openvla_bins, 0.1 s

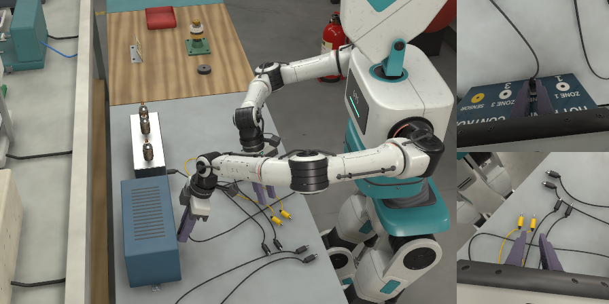R 114 135 1715, 25 89 39, -73 44 -53, 30. L -129 234 1627, -32 78 54, 18 61 -77, 14. Base. Camera 2052, -1 -78 -62

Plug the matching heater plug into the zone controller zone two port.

128 129 128 128 128 128 59 128 128 128 128 128 128 0 128 128 128
